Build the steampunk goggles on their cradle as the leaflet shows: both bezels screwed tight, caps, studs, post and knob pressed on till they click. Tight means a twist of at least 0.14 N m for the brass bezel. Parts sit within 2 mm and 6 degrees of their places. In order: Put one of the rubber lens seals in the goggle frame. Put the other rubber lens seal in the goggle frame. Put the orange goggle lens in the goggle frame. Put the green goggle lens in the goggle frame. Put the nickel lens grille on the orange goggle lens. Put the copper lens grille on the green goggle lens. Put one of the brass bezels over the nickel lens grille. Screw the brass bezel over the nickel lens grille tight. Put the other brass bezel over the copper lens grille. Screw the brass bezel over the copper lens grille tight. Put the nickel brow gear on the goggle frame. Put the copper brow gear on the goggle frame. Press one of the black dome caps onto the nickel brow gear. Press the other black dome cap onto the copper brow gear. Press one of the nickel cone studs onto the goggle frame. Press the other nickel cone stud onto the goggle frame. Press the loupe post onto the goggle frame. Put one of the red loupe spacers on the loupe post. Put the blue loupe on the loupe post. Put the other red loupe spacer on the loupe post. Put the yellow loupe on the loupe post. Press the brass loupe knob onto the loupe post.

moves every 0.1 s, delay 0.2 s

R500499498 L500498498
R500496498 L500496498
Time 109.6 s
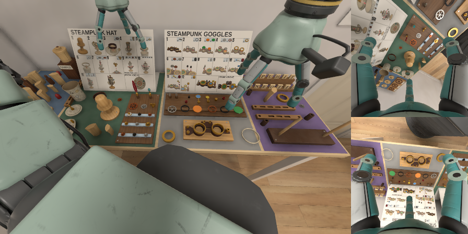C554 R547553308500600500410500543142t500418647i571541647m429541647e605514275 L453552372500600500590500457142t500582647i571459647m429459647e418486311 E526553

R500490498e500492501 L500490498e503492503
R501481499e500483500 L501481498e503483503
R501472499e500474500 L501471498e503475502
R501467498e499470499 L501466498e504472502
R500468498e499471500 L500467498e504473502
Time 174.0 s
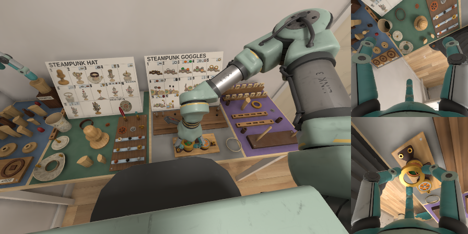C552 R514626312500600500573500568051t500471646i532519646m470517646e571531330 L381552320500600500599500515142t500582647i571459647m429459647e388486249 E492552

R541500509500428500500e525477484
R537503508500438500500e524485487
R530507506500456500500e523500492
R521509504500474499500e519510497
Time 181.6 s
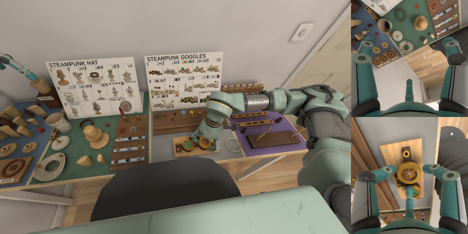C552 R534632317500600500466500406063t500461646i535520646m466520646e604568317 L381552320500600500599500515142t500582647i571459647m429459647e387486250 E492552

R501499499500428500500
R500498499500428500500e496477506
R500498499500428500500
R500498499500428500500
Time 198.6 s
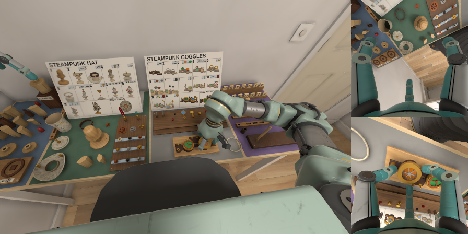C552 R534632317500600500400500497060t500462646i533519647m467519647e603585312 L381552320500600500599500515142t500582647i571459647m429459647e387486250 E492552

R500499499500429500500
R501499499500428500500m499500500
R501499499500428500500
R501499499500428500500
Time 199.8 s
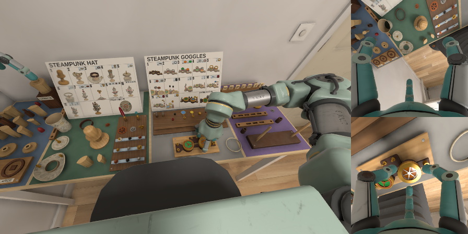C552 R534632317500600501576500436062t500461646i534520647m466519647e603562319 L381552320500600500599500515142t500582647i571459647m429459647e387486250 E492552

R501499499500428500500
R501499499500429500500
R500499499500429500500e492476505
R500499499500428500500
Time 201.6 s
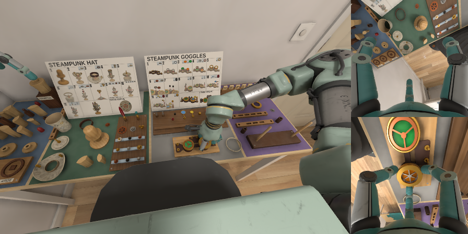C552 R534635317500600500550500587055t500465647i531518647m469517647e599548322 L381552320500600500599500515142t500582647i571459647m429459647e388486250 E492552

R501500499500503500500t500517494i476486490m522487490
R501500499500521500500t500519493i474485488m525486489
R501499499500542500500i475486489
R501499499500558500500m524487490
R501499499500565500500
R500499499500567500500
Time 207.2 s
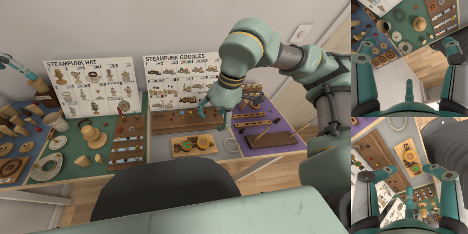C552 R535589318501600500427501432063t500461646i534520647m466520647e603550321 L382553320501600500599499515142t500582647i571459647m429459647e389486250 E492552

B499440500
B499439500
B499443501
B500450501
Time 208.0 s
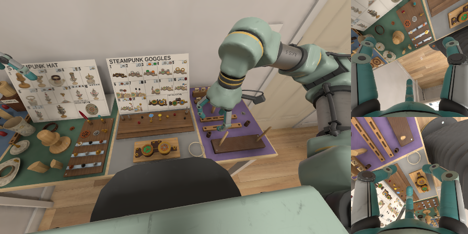C552 R534589317500600500427500432063t500461646i534520647m466520647e598550321 L381552320500600500599500515142t500582647i571459647m429459647e384486249 E492552

hold
hold
hold
hold
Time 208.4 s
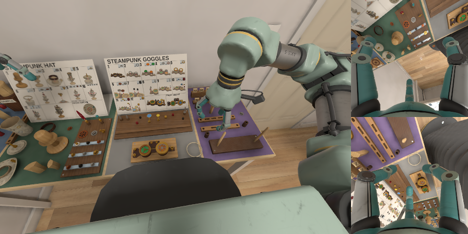C552 R534589317500600500427500432063t500461646i534520647m466520647e601550322 L381552320501600500599499515142t500582647i571459647m429459647e388486250 E492552

hold
hold
hold
hold
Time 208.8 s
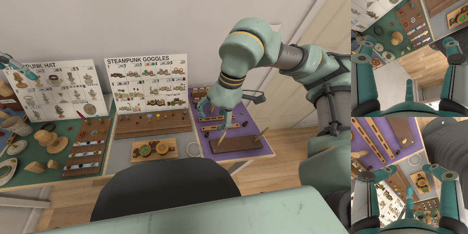C552 R534589317500600500427500432063t500461646i534520647m466520647e601550321 L381552320500600500599500515142t500582647i571459647m429459647e387486249 E492552

hold
hold
hold
R505499504t500497501i502501500m498501500
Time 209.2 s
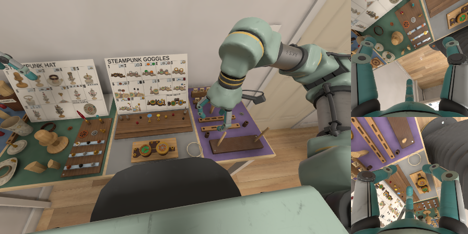C552 R534589317500600500427500432063t500461646i534520647m466520647e602550321 L381552320500600500599500515142t500582647i571459647m429459647e388486250 E492552

R510499511500499500500t500496501i503502500m497501500
R518503523500492500500
R526508534500484500500t500498500
R533513543500475500500m499501500
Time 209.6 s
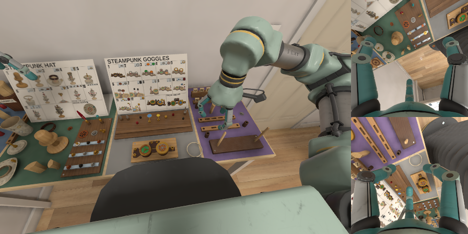C552 R536589319500600500427500431067t500458647i536521647m464521647e602550320 L381552320500600500599500515142t500582647i571459647m429459647e388486250 E492552

R538516549501469500500
R541517552501465500500
R541517554501464500500
R541517554501463500500
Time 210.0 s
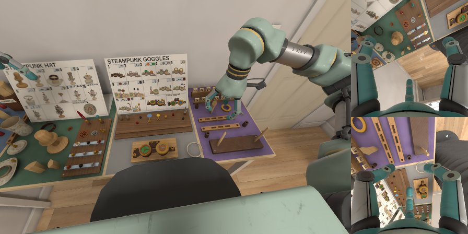C552 R546594334500600499449499414070t500457647i537521647m463521647e610549315 L381552320500600500599500515142t500582647i571459647m429459647e387486250 E492552

R541516554501463500500
R541516554501463500500
R541516554501463500500
R541517554501463500500
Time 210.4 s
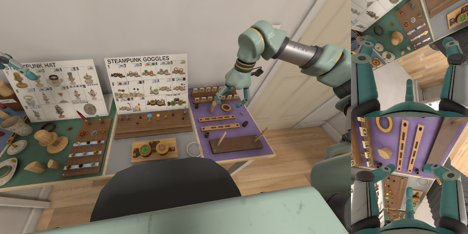C552 R559600352500600499488499401070t500457647i537521647m463522647e615548311 L381552320500600500599500515142t500582647i571459647m429459647e387486250 E492552

R540518554501463500500
R539521552501463500500
R535526549502463500500
R527539537502463500500
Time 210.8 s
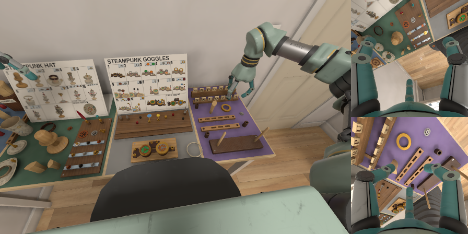C552 R572606370500600499528499404070t500457647i537521647m463522647e613547312 L381552320500600500599500515142t500582647i571459647m429459647e387486249 E492552

R517552523501463500500
R508558510501465500500
R502557503501469500500
R500547500501478500500
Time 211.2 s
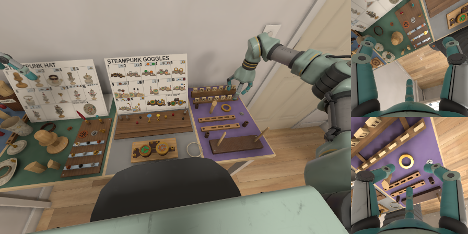C552 R580619382500600499565499424070t500457647i537521647m463522647e608551316 L381552320500600500599500515142t500582647i571459647m429459647e387486249 E492552

R499535499501487500500
R499520499
hold
hold
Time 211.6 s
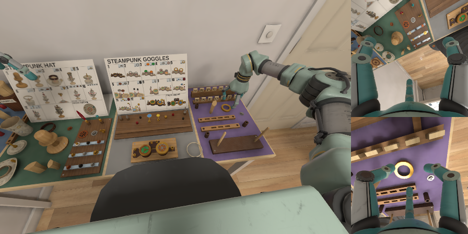C552 R581634382500600499581500442070t500457647i537521647m463522647e605560318 L381552320500600500599500515142t500582647i571459647m429459647e387486249 E492552

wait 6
R499498498
hold
hold
hold
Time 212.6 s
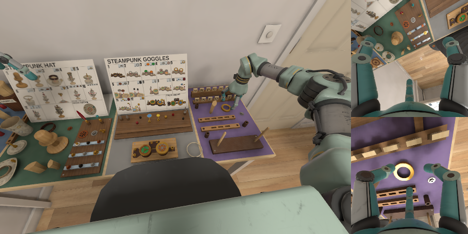C552 R581636382500600500582500442070t500457647i537521647m463522647e605561318 L381552320500600500599500515142t500582647i571459647m429459647e387486249 E492552

R494499495
R489501492
R487510491
R489520493
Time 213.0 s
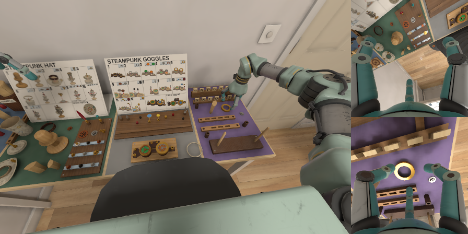C552 R580636382500600500582500442070t500457647i537521647m463522647e605561317 L381552320500600500599500515142t500582647i571459647m429459647e387486249 E492552

R493524495
R497521497
R499513499
R500506499
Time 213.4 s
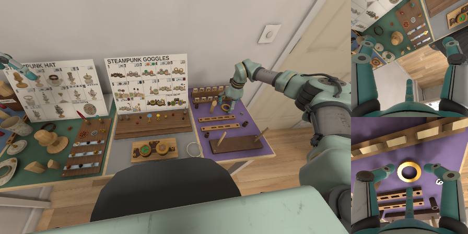C552 R576642380500600500582500442070t500457647i537521647m463522647e605564317 L381552320500600500599500515142t500582647i571459647m429459647e387486249 E492552

hold
hold
R500500499500500500500
hold
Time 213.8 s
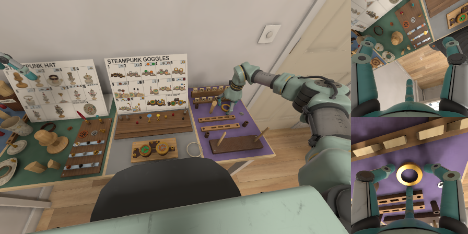C552 R576644380500600500581500442070t500457647i537522647m463521647e604566318 L381552320500600500599500515142t500582647i571459647m429459647e387486249 E492552

Rt500505500i496497500m504497500
hold
Rt500506500i496497500
Rt500506500i495497500m505498500
Rt500506500i495497500m505498500
Rt500506500m505498500
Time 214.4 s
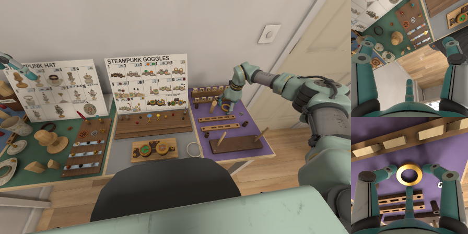C552 R576644380500600500581500442063t500462647i535520647m465520647e604566318 L381552320500600500599500515142t500582647i571459647m429459647e387486250 E492552

Rt500501500i499500500m505497500
Rm505497500
Rt500506498i493496498m506496498
Rt500515496i483490495m514491495
R500497499t500522492i474485490m522487490
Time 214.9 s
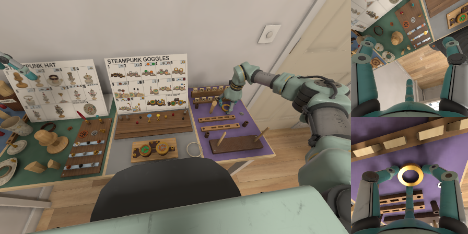C552 R576644380500600500581500442056t500466647i534520647m470518647e604566318 L381552320500600500599500515142t500582647i571459647m429459647e387486250 E492552

R500489498t500522492i473484489m523486490
R500477498500498500500m523486490
R500461499500495500500i475483489
R500448498500488500500
R500436499500481500500i475482489
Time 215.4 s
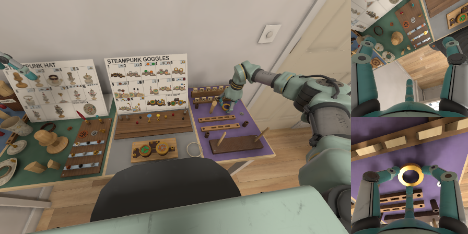C552 R576642380500600500582500442052t500468647i531520646m471517646e605564317 L381552320500600500599500515142t500582647i571459647m429459647e387486249 E492552

R496432496500474500500
R488432492500471500500
R475445483500469500500
R460464473500469500500
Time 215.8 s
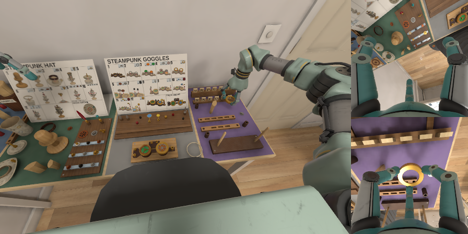C552 R576624380500600500591500458052t500468647i532519646m471517646e607554317 L381552320500600500599500515142t500582647i571459647m429459647e387486249 E492552

R448482465499469500500
R442493461499469500500
R439497460499469500500i475482489m523487490
R439499459500469500500
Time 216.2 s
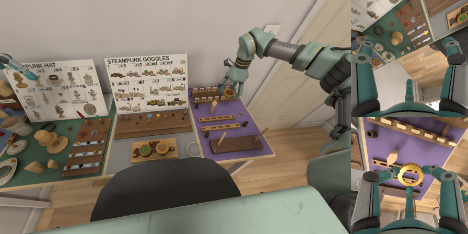C552 R563610371500600500600500496052t500468647i532519646m471517646e607545317 L381552320500600500599500515142t500582647i571459647m429459647e387486249 E492552

R438499459500469500500
R439498459500469500500
R439498459499469500500
R439499460499469501500
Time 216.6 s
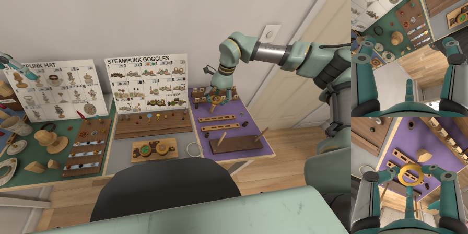C552 R546609360500600500596499527052t500468647i532519646m472517646e603544319 L381552320500600500599500515142t500582647i571459647m429459647e387486249 E492552

R439499460499469501500
R439499459500469501500
R440499459500470500500
R440499459500470500500
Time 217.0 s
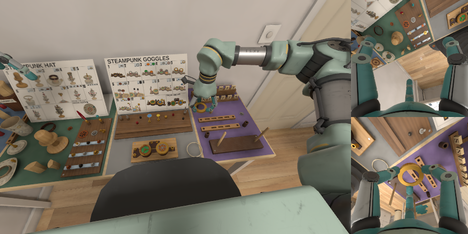C552 R526609347500600500581500558052t500468647i532519646m472517646e592543325 L381552320500600500599500515142t500582647i571459647m429459647e388486249 E492552

R440499459500469500500e443500516
R439499460500469501500e441503514
R440499459499469501500
R440498460499469500500
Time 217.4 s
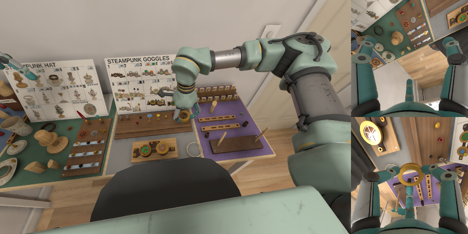C552 R506609334501600500557499582052t500468647i532519646m472517646e576542331 L381552320500600500599500515142t500582647i571459647m429459647e388486249 E492552

R440499460500469500500
R440499460500469500500
R442504461500469501500
R446514463500469501500i476482489
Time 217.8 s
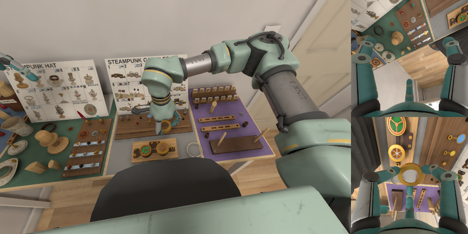C552 R486610321501600500524500597052t500468647i532519646m472517646e554542334 L381553320500600500599500515142t500582647i571459647m429459647e388486249 E492552

R458529471500470501500
R474543481500472501500
R489546491500477501500
R498541497500485501500e492530499
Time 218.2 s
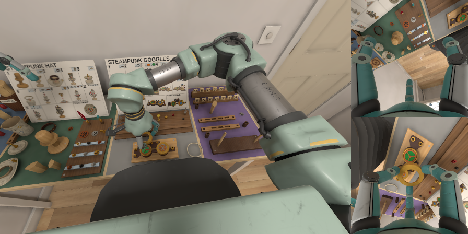C552 R468614309501600500490500599052t500468647i532518646m472517646e534543331 L382553320500600500599500515142t500582647i571459647m429459647e388486250 E492552

R501528499500492501500
R502515499
R501505499500499500500
hold
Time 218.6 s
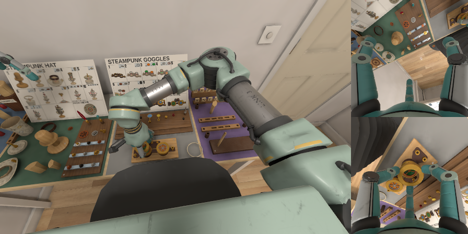C552 R465628307500600500469500595052t500468647i532518646m472517646e529551331 L382552320500600500599500515142t500582647i571459647m429459647e388486250 E492552

hold
hold
hold
hold
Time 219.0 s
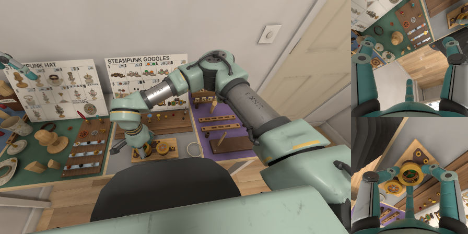C552 R465629307500600500468500595052t500468647i532518646m472517646e529552331 L382552320500600500599500515142t500582647i571459647m429459647e388486250 E492552

R502498499
R502498500
hold
hold
Rt501521492i475483489m521485490
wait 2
R505502500
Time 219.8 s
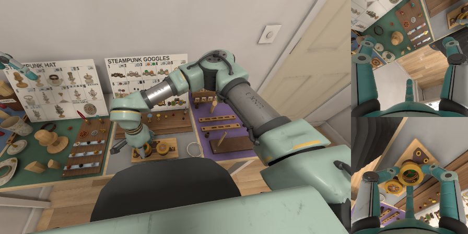C552 R466629307500600500468500595052t500468647i532518646m472517646e529552331 L382552320500600500599500515142t500582647i571459647m429459647e388486249 E492552

R507506501
R507510501
R505513500
R503512499
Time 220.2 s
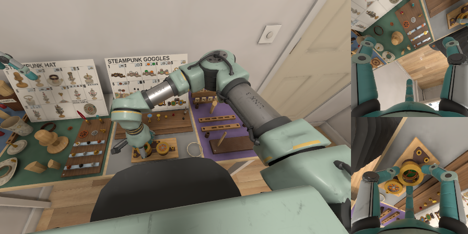C552 R466630307500600500468500595052t500468647i532518646m472516646e530553331 L382552320500600500599500515142t500582647i571459647m429459647e388486250 E492552

R501510499
R501506499
R501503499
hold
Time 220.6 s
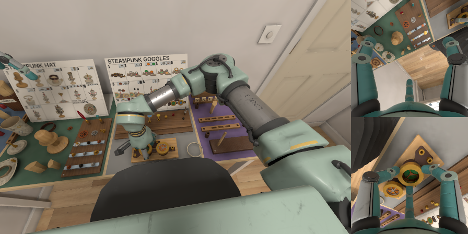C552 R467634308500600500468500595052t500468647i532518646m472516646e531555331 L382552320500600500599500515142t500582647i571459647m429459647e388486249 E492552

Rt501521492m521487491
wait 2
R501501499500522500500
R501501498501545500500
R501501498501564500500e504525499
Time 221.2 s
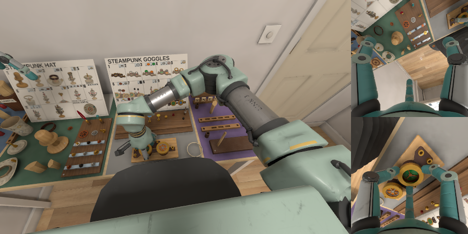C552 R467634308500600500468500595052t500468647i532518646m472516646e530556331 L382552320500600500599500515142t500582647i571459647m429459647e388486250 E492552

R500501498500571500500
R500501498500573500500
R500501498500573500500
R500501498500573500500
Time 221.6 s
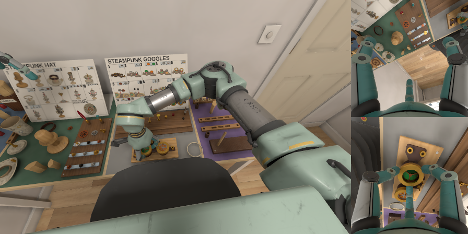C552 R467634307500600500524500597052t500468647i532518646m472517646e532561331 L382552320500600500599500515142t500582647i571459647m429459647e388486250 E492552

R500501499500574500500e503529495
R500501499500574500500
R500501499500574500500
R500501500500573499500
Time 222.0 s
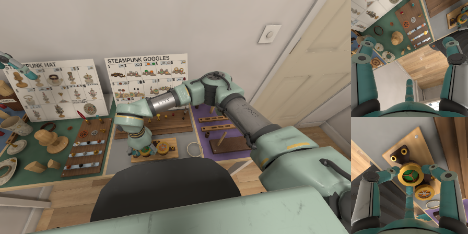C552 R466634307500600500587500549052t500468647i532518646m472517646e533569330 L382552320500600500599500515142t500582647i571459647m429459647e388486250 E492552

R500501500500573499500e499518495
R500501500500573500500e499512496
R501501500500574500500e500506498
R501501500500574500500e500502499
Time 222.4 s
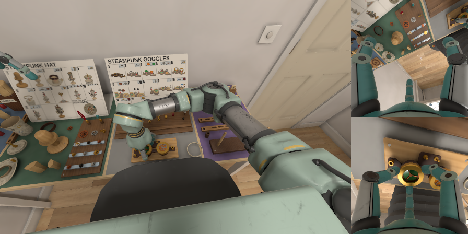C552 R466634307500600500595500470052t500468647i532518646m472517646e533577328 L382552320500600500599500515142t500582647i571459647m429459647e388486250 E492552

R501501500500574500500e501501500
R501501500500573500500e500503499
R502501500500573500500t501521492m519487492e500504499
R502501500500573500500e501504499
